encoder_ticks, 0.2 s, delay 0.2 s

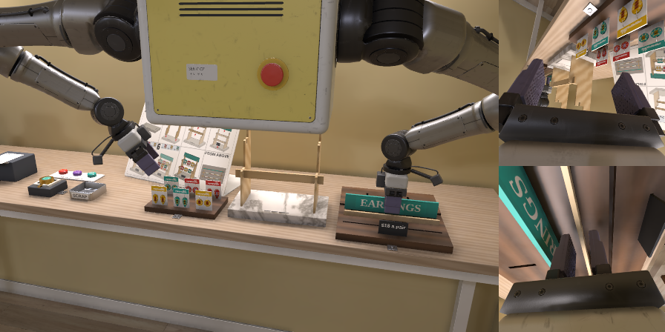R joints 58 60 -101 109 59 -61 -30, 385 -318 41, 0 0 -100, -100 3 0, 22. L joints 31 93 -80 135 65 -22 -19, 266 325 155, 26 -51 -82, 89 45 0, 94. Torso joints 587. Base. Camera -703 -172 508, 92 21 -32, 23 -97 0
2711,2727,901,3288,2722,1356,1712,22,2402,3101,1136,3585,2789,1799,1830,94,587,0,0,2048

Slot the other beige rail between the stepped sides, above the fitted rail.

2709,2724,901,3285,2719,1357,1714,22,2402,3101,1136,3585,2790,1799,1829,94,587,0,0,2048
